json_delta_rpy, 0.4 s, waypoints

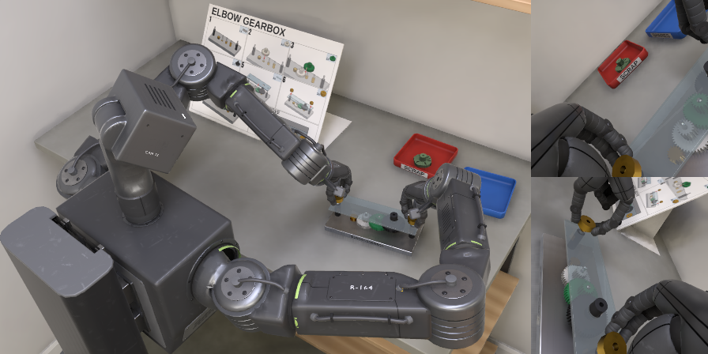R 517 -256 924, 0 0 -100, 47 89 0, 18, tips 14 23 104, 21 54 105, 6 54 105, -8 36 47, -18 35 43. L 473 -90 923, 1 2 -100, -100 -5 -1, 18, tips 13 -23 104, 20 -54 105, 5 -54 105, -8 -36 47, -18 -36 43. Base. Camera -303 -671 1909, 51 52 -69, 66 -75 -8

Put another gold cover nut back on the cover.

{"right": {"position": {"x": -0.5, "y": 0.3, "z": -0.4}, "rotation": {"roll": 0.1, "pitch": -0.1, "yaw": -48.4}, "grip": 0.04, "thumb": {"thumb_x": 2.8, "thumb_y": 21.0, "thumb_z": -7.1}, "index": {"index_x": -2.5, "index_y": -9.7, "index_z": -3.1}, "middle": {"middle_x": -0.7, "middle_y": -10.6, "middle_z": -4.3}, "ring": {"ring_x": -0.1, "ring_y": -0.3, "ring_z": 0.2}, "little": {"little_x": 0.3, "little_y": 0.0, "little_z": 0.0}}, "left": {"position": {"x": 0.0, "y": 0.3, "z": -0.7}, "rotation": {"roll": -0.1, "pitch": -0.1, "yaw": -49.2}, "grip": 0.05, "thumb": {"thumb_x": 2.3, "thumb_y": -20.3, "thumb_z": -6.6}, "index": {"index_x": -1.2, "index_y": 8.1, "index_z": -2.5}, "middle": {"middle_x": -0.5, "middle_y": 9.1, "middle_z": -3.5}, "ring": {"ring_x": -0.1, "ring_y": 1.0, "ring_z": 0.8}, "little": {"little_x": 0.7, "little_y": 1.7, "little_z": 1.4}}, "base": {"forward": 0.3, "left": 0.0, "turn_left": 0.0}}
